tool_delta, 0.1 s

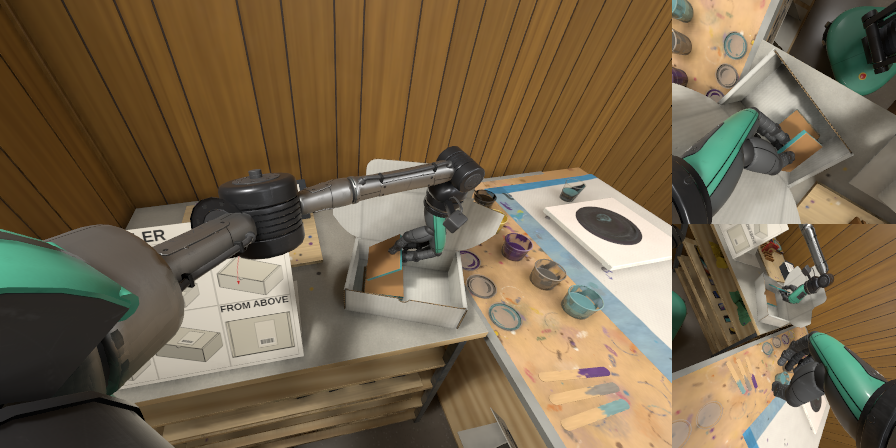R 455 309 82, 18 97 17, -65 -1 76, 25, tips 15 27 124, 21 67 125, 4 66 125, -13 67 122, -27 69 109. L 124 473 425, -73 67 15, -65 -74 14, 3, tips 16 -36 125, 22 -55 126, 4 -54 125, -13 -50 121, -28 -49 109. Base. Head 29 40. Camera 602, -1 67 74, 100 2 0

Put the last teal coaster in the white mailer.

R500500500500500500499t500500500i501501500m500500500r500500500l500500500 L498495505500500500497t499481493i499513495m500502499r501504498l500500500 B500500500
